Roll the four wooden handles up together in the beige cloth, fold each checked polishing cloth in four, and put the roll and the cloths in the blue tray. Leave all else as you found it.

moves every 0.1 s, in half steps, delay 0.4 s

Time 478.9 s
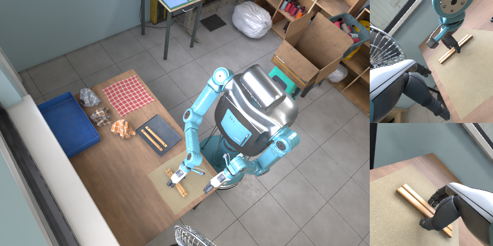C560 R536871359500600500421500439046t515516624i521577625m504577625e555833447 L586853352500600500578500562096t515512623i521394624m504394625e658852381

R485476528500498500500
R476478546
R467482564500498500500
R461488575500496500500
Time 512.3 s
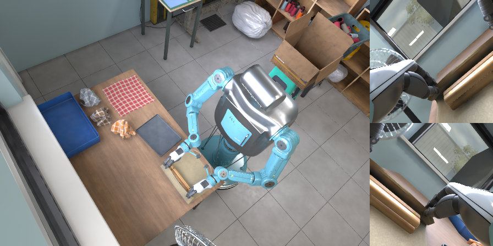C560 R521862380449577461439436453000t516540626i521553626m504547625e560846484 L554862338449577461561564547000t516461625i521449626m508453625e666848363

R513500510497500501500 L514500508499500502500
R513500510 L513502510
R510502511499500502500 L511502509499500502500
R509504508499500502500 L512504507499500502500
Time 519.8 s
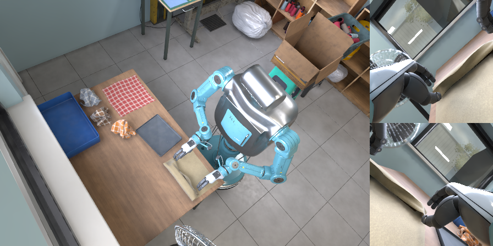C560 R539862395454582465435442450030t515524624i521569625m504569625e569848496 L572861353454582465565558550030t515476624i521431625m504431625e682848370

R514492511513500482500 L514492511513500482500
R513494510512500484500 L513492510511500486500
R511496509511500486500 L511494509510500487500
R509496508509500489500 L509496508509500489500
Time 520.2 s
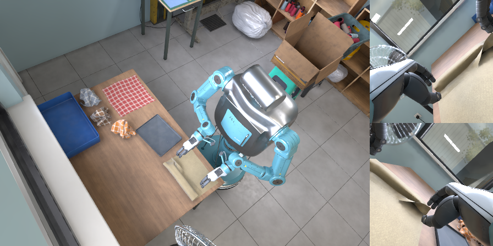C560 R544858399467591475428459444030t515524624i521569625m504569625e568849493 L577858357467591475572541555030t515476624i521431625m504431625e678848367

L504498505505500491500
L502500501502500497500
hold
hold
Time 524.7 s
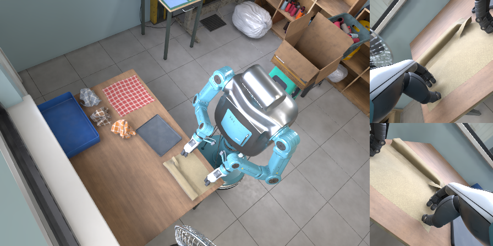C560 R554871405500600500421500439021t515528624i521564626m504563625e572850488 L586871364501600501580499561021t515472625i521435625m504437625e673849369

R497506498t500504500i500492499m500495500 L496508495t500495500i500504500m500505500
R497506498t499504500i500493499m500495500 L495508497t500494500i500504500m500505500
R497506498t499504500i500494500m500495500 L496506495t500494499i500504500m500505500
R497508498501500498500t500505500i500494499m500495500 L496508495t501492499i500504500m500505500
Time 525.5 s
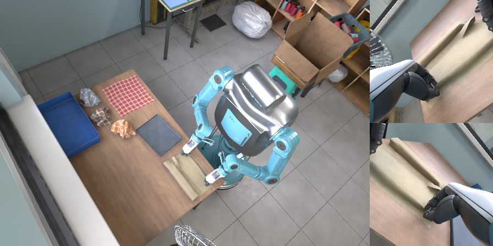C560 R552871404500600500421500439001t515535625i522551626m504551626e571850487 L584871363501600501579499561002t515464625i521446625m504449625e671849369

Rt502518494i498490496m500494497 Lt501489497i499505498m501504498
Rt503527489i497484493m501491495 Lt502479492i498512495m501507496
Rt504532486i497481491m501490494 Lt503469486i498518492m501510494
Lt503468485i498518491m501511494
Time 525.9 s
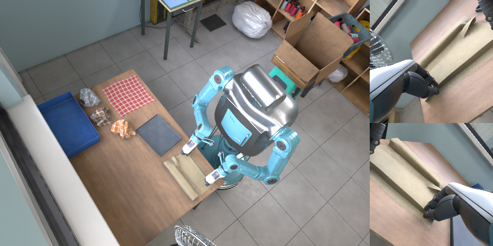C560 R552871404501600500421501439000t515537626i522549625m504549626e571850487 L584871362501600501579499561000t515462626i522448626m504451626e671849369

Lt504468486
R498506499
Li497519491m503508495
hold
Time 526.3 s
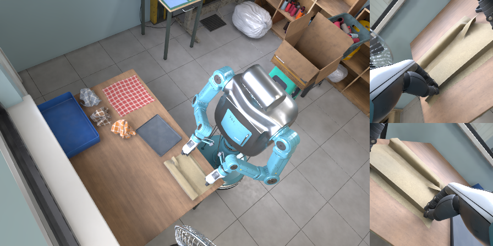C560 R552871404501600500421501439000t515538626i522548625m506548626e571850487 L584871362501600501579499561000t515462626i520450625m504452626e671849369

R498504499 L498504499
R497498498503500499500 L495498497501500498500m502507496
R493490496504500498500 L493490496
R493484493 L494484494499502497500
R493482493501500498500 L493480493500502496500
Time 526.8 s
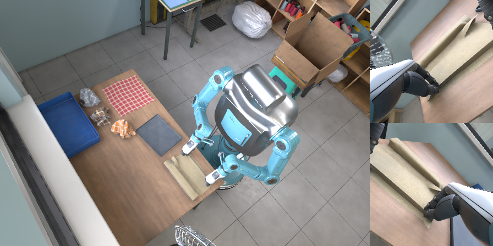C560 R552871404501600500421501439000t515538626i522548625m507548626e571850487 L584871362501600501579499561000t516460625i523449626m503455624e671849369

R491480492502500497500 L489480491502500497500
R486478489503500495500 L487478490502500497500
R484476488503500495500e465488473 L486476489503500495500
R484476488503500495500e456482475 L484476488505500496500
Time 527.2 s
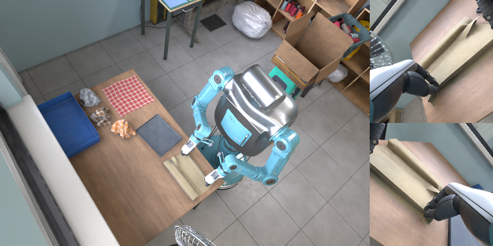C560 R551868403502600502421503439000t515538626i522548625m507548626e570850483 L583868361503600501579497561000t516460625i523448626m503455624e667849368

R481476486505500496500e463482472 L481478486505500496500
R482478484505500496500e463480472 L482478484503500495500
R480482483504500493500e462480474 L480480483503500495500
R479484485504500493500e470482477 L479484485503500495500
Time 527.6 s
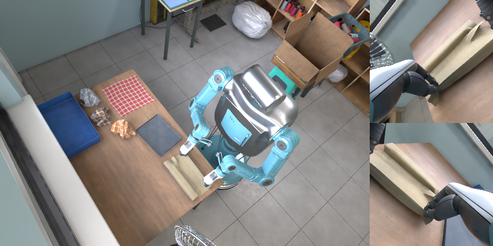C560 R547863400506600505421507439000t515538626i522548625m507548626e563847478 L580863359506600504579493561000t516460625i523448626m503455624e660848366

R479486485503500495500e474482477 L479486485503500495500
R482488484503500495500e475482480 L481488486503500495500
R482490487503500495500e476482483 L483492485505500496500e477486481
R484492488502500497500e481484486 L485492486504500498500e483484475
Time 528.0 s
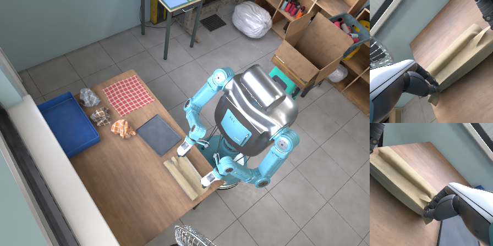C560 R543859397510599508421513440000t515538626i522548625m507548626e556843472 L575859355510599507579488560000t516459625i523448626m503455624e652846363

R486494489502500497500e485488486 L485494486502500497500e484484476
R487496490 L487496490502500497500e486488482
R493498496501500498500 L493498496
R498500499
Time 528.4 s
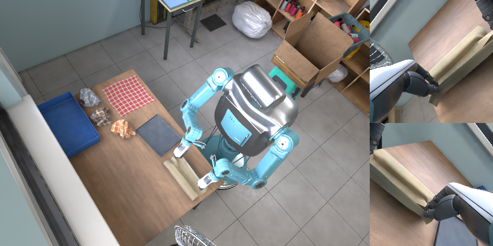C560 R540857394513599510422516440000t515538626i522548625m507548626e551840468 L572857353513599510579484560000t516459625i523448626m503455624e647843359

hold
hold
hold
R495498497 L495498497
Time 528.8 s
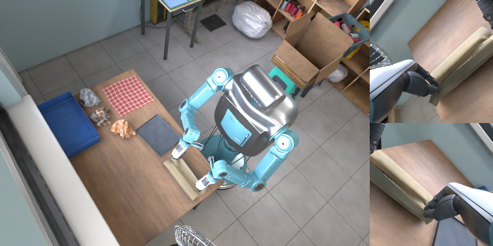C560 R538856393514598511422518440000t515538626i522548625m507548626e550839467 L570856351514598511578482560000t516459625i523448626m503455624e645842357

R488496493e484486495 L488496493501500498500
R486494489501500498500e478480494 L486494489
R486496489e479482492 L484496488
R484496488501500498500 L484496488501500498500
R482496487501500498500 L484496488e487486483
R482496487501500498500 L482496487501500498500e489482477
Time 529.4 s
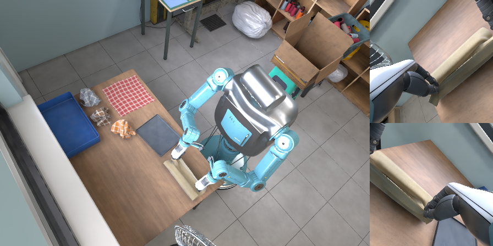C560 R536856392514598511422518440000t515538626i522548625m507548626e547836466 L569856350515598511578481560000t516459625i523448626m503455624e643841356

R482498487501500498500 L482498484e487482480
R479498485501500498500 L479500485503500499500e484486488
R478500482501500498500e483480489 L479500485504500498500e482486491
R478502482502500497500e476474490 L477502484504500498500e482480484
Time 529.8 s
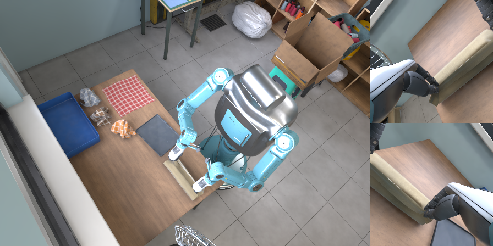C560 R533855389516598512422520441000t515538626i522548625m507548626e545834463 L565855348516598512578480559000t516459625i523448626m503455624e639838353

R476504483503500495500e480474487 L477502481503500495500e483474478
R477508481504500493500e482474484 L478508479504500493500e480476483
R477512481504500493500e482472484 L477512481506500494500e477480491
R476514483504500493500e487476483 L476516483506500494500e479480489
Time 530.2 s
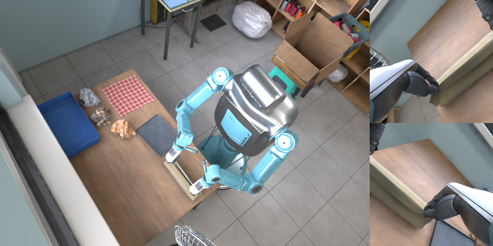C560 R529855385517598514422522441000t515538626i522548625m507548626e542830460 L561855345518597514578477559000t516459625i523448626m503455624e636834350

R477516484504500493500e487478483 L477516484504500493500e482474484
R482518484506500494500e490478482 L480516483503500495500e483476485
R481516486506500494500e492480483 L482516484505500496500e483478489
R484516488504500493500e496484483 L484518488505500496500e484480492
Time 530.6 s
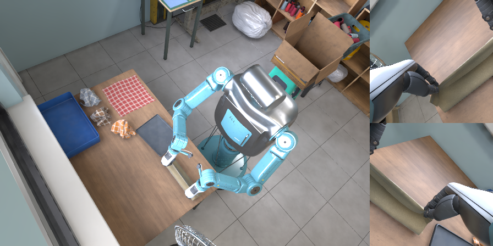C560 R524857382522596517424528442000t515538626i522548625m507548626e538824457 L556857341523596517576471558000t516459625i523448626m503455624e631829347

R486518489503500495500 L486518489503500495500e484482495
R487520490503500495500 L489518491503500495500
R491518492503500495500 L491518492505498496500
R491516492 L491518492
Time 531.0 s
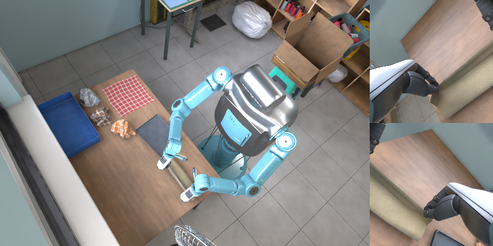C560 R520860378527594521425534443000t515538626i522548625m507548626e536820453 L552860337527594521575466557000t516459625i523448626m503455624e627824345

R493514493501500498500 L491514492501500498500
R493516496 L494514494502500497500
R493514496501500498500 L495514497
R497508498 L497508498
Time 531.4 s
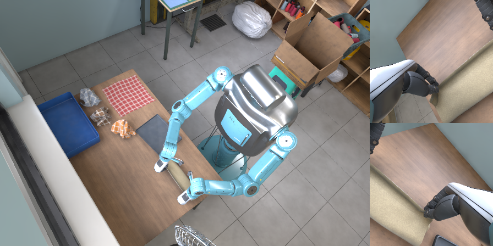C560 R517864377531592524427539444000t515538626i522548625m507548626e537818449 L550864336531592524573461556000t516459625i523448626m503455624e624822345

R498502499
hold
hold
hold
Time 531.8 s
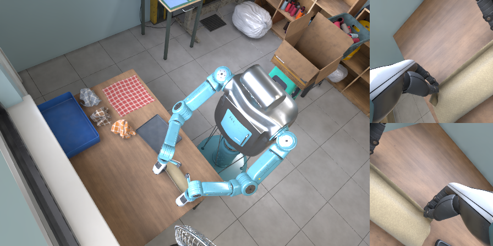C560 R516867376532591525427540444000t515538626i522548625m507548626e538817448 L548867335532591525572459556000t516459625i523448626m503455624e622821346

R499502497 L498504496
R496506495 L494508494
R494508494501500498500 L491508495500502500500
R493506496 L493506496
R495502497
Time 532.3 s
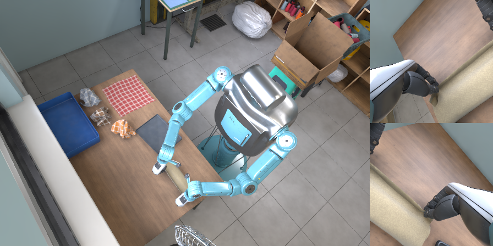C560 R516867375532592525427540444000t515538626i522548625m507548626e538817447 L548867334532591525572460556000t516459625i523448626m503455624e622821346

hold
hold
hold
R498502499499500502500t503527488i497485493m498491495 L499500497t502475489i497517493m502505497
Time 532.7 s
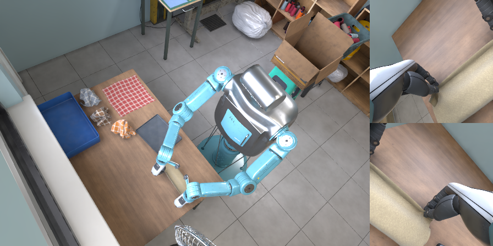C560 R515869374533591525428541445000t515538626i522548625m507548626e539816446 L547869333532591525573459555000t516459625i523448626m503455624e621820346

R497500498t501512494i499498498m497501497 L496500495t500490494i498504497m501495499
R497500498499500502500t500496498i500513501m497513499 L495500497497500501500t500508499i500489500m500486501
R497500498499500502500t500489499i500517500m498516500 L497500498t499514500i502488500m500484501
R497500498499500502500t500486501i499517500m499516501 L498500496499498502500t498517501i501487499m501483501
R497498498499500502500t500491501i499509500m500508501 L496498495t499510500i500493499m501490500
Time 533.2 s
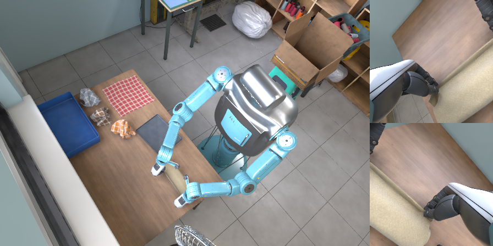C560 R514869374532592524427540444000t515539625i522550625m505550625e539816446 L546869333532592524573460555000t516458624i520445627m504452624e620819346

R498498496498500503500t500497500i499503500m500503500 L496500495499500502500t500503500i500498499
R498500496i500499500 L497500498
Ri500499500 L498500499499500502500
R498500499 Lt500499500
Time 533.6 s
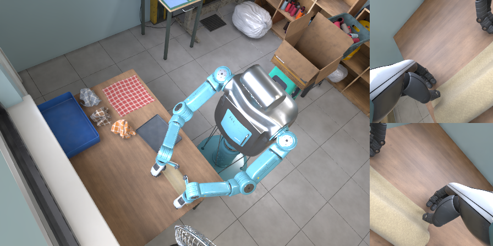C560 R513868374531592524427539444024t515527624i521567625m504566625e539816446 L546868332531592524573461556024t515473624i521433625m504435625e620819347

hold
hold
R493490493495500504500t500497500i500503500m500503500 L491490495497500505500t500503500i500497500m500497500
R485482486492500509500t500491500i500509500m500509500 L484482488492500509500t500508500i500492500m500492500
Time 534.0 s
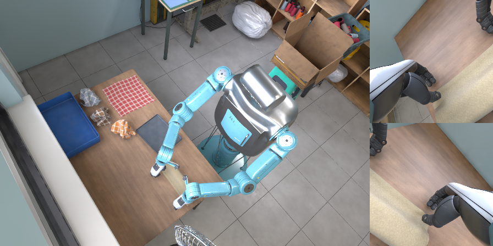C560 R513869373530593523426538444024t515527624i521566625m504567625e539816445 L545868332530593523573462557025t515473624i521433625m504433625e620819347

R482476487491500511500t500486500i500514500m500514500 L484478488491500511500
R487478490491500511500t500483500i500517500m500516500 L489478491491500511500
R497476493492500509500t500482500i500517500m500517500 L498476492493502512500
R504476498496500507500t500485500i500514500m500514500 L508474491494504510500
R512474496496500507500t500491500 L521472485495504509500
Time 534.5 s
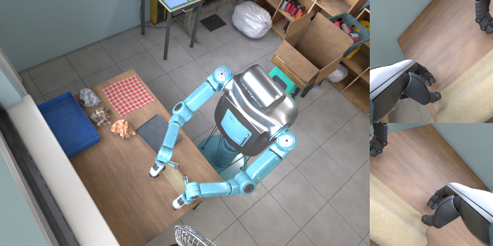C560 R511866371526595520425532442035t515522624i521572625m504573625e538816446 L543866330526595520575467558034t515478624i521428625m504428625e620819346

R519472495494500506500 L530470478492504509500
R526472492493500507500 L538470472492504509500
R529472492495500509500 L544470471494504510500
R532478489495500509500 L546472472493506512500
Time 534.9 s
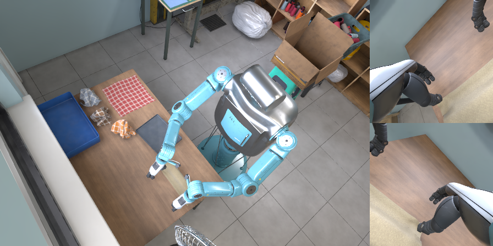C560 R510861370519597515423524441076t515501624i521592626m504592626e537816448 L543861328519597514578477558040t515480624i521425625m504425625e625821343

R535482489493500507500 L545476476493506512500
R536490492494500506500 L543480484494508510500
R535494493496500507500 L542484493495510509500
R536496494496500507500 L544488501496510507500e557502484
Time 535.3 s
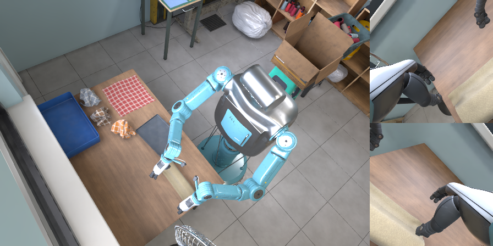C560 R515855368513599510422517440080t515499624i521594626m504594625e538818449 L551854322511599508581486557040t515480624i521425625m504425625e637823337

R539496494497500505500 L546488505496508507500
R539498494497500505500 L549490509496508507500
R536498494497500505500 L548492511497508508500
R535500496495500504500 L545494514499508506500
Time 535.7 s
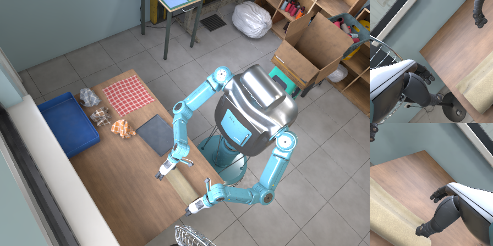C560 R523853366508600506421510440080t515499624i521594626m504594625e540821449 L560850319503600502586496552040t515480624i521425625m504425625e649825334

R534500498495500504500 L543494515497508505500
R533498497498500503500e505504496 L539496517497508505500
R533498497498500503500 L539496517497506505500
R530500497498500503500 L536498518498504503500
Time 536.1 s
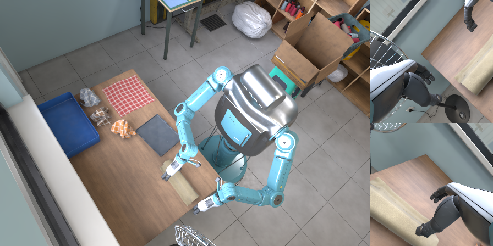C560 R531852364504600503421505439080t515499624i521594626m504594625e542823449 L570848321498600499589502546040t515480624i521425625m504425625e663826332

R527500498498500503500 L530498516498504503500
R514500500 L519500512
R504500500
hold
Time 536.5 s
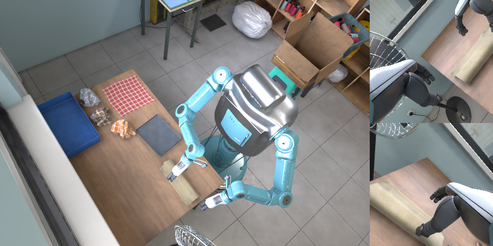C560 R538852364501600500420501439080t515499624i521594626m504594625e544825448 L579847324494600497591507542040t515480624i521425625m504425625e673826333

hold
R495500509502500497500t500494500i500506500m500506500 L491504504502498497500t500506500i500495500m500495500
R488500519504500493500t500489499i500508500m500511500 L482506510505496491500t500511500i500489500m500489500
R485502524507500493500i500507500m500511500 L476506516507492488500t500516500i500485500m500485500
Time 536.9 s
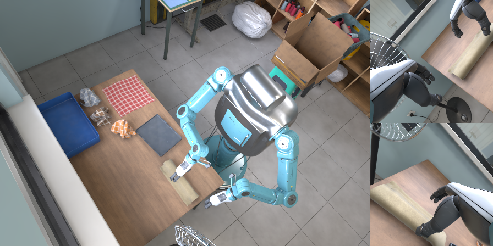C560 R541852364500600500421500439080t515499624i521594626m504594625e545825448 L582847326492600496591509540040t515480624i521425625m504425625e676825333

R487502525507498493500i500506499 L473506516507492488500t500517500i500483500m500483500
R486502527507500493500 L473508516508492486500t500518499i500483500m500483500
R485504528508500491500e478490520 L472510518509490485500t501516498i500488500m500484500
R485504528509500489500e471480520 L470512522508488484500i500494499
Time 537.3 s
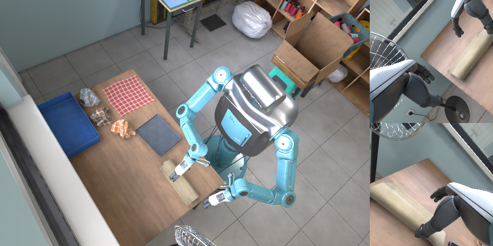C560 R539852366503600502421504439096t515491624i521602625m504602626e543825449 L579848327496600499590504542055t515488625i521418625m504418625e670827333

R482504529509500489500t500499500e474484519 L468514525509488482500t500505499i500496499
R484506530510500487500 L466514528511490483500
R485508528508500486500 L467516531509490485500
R486508527507500488500 L466516536508492486500
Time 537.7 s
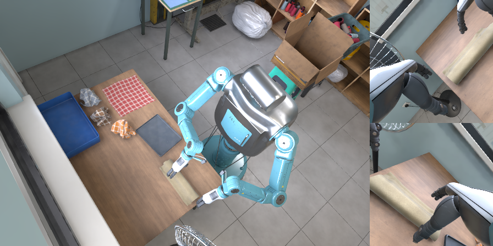C560 R536853372509599507421512439096t515488623i521606624m504607626e539823453 L574850332507600505587491549096t515509623i521397625m504396625e657828335

R488510528508500491500 L467516538507492488500
R489514526508500491500 L468518537506494490500
R490516520508500491500 L472518530505494491500
R492518514507500493500 L480520521504496493500
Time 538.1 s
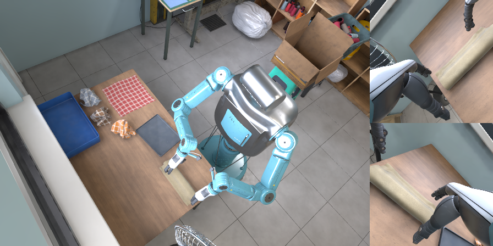C560 R533854379518597514423523441096t515487623i521606624m504607626e536823457 L567853338519597513581477554096t515512623i521395624m504394625e644828338

R495520509504500493500 L488520511506496494500
R498522503503500495500 L497522505
R500524500 L499526502
R501526498 L500528500
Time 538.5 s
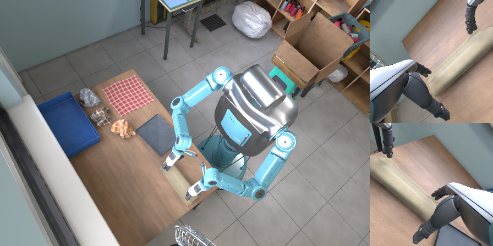C560 R531857384525595519425531442096t515488623i521606624m504607626e536823460 L561857346525595519576468557096t515512623i521394624m504394625e635828343

R500526500 L500526500
R500518500 L500516500
hold
hold
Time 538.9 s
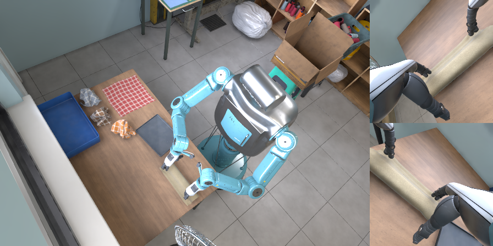C560 R531862384528594521426535443096t515488623i521606624m504607626e537825460 L560862347527594521575465557096t515512623i521394624m504394625e635830344

hold
hold
hold
hold
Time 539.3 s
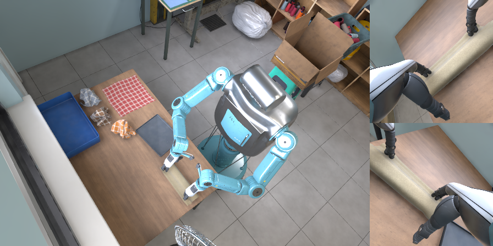C560 R531865384527594521426535443096t515488623i521606624m504607626e537825460 L560865347527594521575466557096t515512623i521394624m504394625e636830345

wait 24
R502504501 L502504501
R501510503 L502510501498500499500
R499510502 L501512498
R497506498 L497508498
R493504493 L493504496
R489504491 L491502492
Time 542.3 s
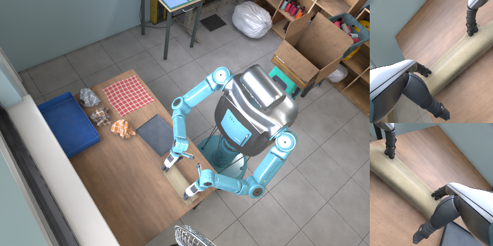C560 R531866385527594521426535443096t515488623i521606624m504607626e537826461 L561866347527594521575466557096t515512623i521394624m504394625e636831345

R487506490 L487504490
R489506491m500502499 L489504491
R490506494500500500500 L491506492
R490506494m500504499 L489506491m500497500
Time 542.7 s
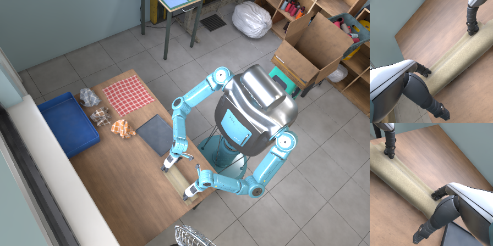C560 R530866384527594521426534443096t515488623i521606624m504605626e538825460 L559867346527594521575466557096t515512623i521394624m504395625e635830345

R489504491m500505499 L489504491m500495500
R489506491m500506500 L491506492
R491506492 L491506492m499494500
R490506494m500506500 L491506492
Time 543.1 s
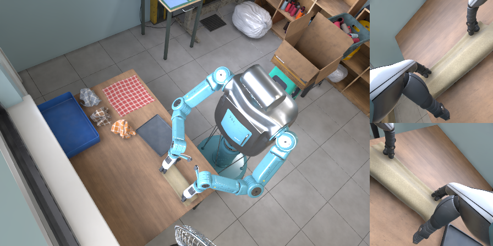C560 R528867382527594520425534442096t515488623i521606624m504603625e537825459 L557867344527594520575466557096t515512623i521394624m504397625e634829345

R491506495 L493506493m499493499
Rm500506500
Lm500493499
Rm500506499
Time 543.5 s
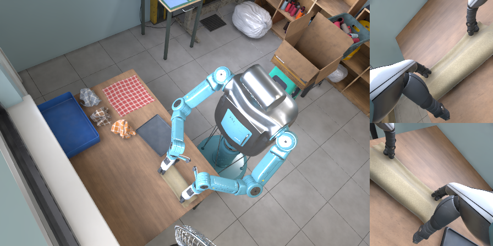C560 R526867380526594520425533442096t515488623i521606624m504605625e537824457 L555867342526594520575467557096t515512623i521394624m504396626e632828345

hold
hold
hold
hold
